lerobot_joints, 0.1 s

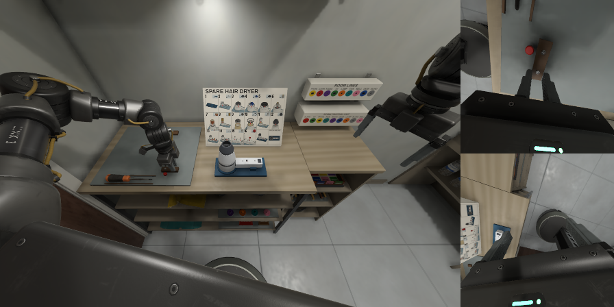R joints 141 35 -133 110 -68 34 -157, 485 -310 341, 0 0 -100, -73 -69 0, 110. L joints 96 46 -123 102 -61 -1 -114, 490 369 43, -1 0 -100, 98 22 -1, 21. Torso joints 746. Base. Camera 126 16 639, 64 14 -76, 21 -98 0
{"right_j1.pos": 140.9, "right_j2.pos": 35.1, "right_j3.pos": -132.5, "right_j4.pos": 110.3, "right_j5.pos": -68.0, "right_j6.pos": 33.9, "right_j7.pos": -157.0, "right_grip.pos": 100, "left_j1.pos": 95.9, "left_j2.pos": 46.4, "left_j3.pos": -123.5, "left_j4.pos": 101.5, "left_j5.pos": -60.7, "left_j6.pos": -1.2, "left_j7.pos": -113.7, "left_grip.pos": 19, "t1.pos": 746.3, "forward.pos": 0.0, "left.pos": 0.0, "turn_left.pos": 0.0}

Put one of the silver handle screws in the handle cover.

{"right_j1.pos": 140.9, "right_j2.pos": 35.2, "right_j3.pos": -132.5, "right_j4.pos": 110.4, "right_j5.pos": -68.0, "right_j6.pos": 33.9, "right_j7.pos": -157.0, "right_grip.pos": 100, "left_j1.pos": 95.2, "left_j2.pos": 46.4, "left_j3.pos": -123.5, "left_j4.pos": 101.6, "left_j5.pos": -60.1, "left_j6.pos": -2.3, "left_j7.pos": -113.6, "left_grip.pos": 19, "t1.pos": 746.3, "forward.pos": 0.1, "left.pos": 0.0, "turn_left.pos": 0.0}
